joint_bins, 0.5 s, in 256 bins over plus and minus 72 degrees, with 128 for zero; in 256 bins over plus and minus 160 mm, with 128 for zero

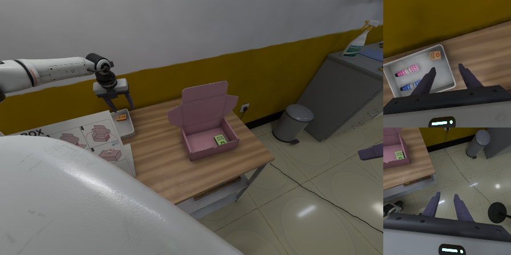R joints 103 55 -93 105 86 -81 25, 530 -248 1054, 34 6 -94, 44 -89 10, 44. L joints 80 81 -97 75 -96 64 -135, 441 635 868, 15 16 -98, 73 -68 0, 74. Torso joints 396. Base. Head 32 49. Camera 137 41 1363, 56 35 -75, 52 -85 0

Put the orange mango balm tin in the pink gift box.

128 128 128 128 128 128 128 88 116 122 127 100 142 113 104 148 128 128 128 128 128 128
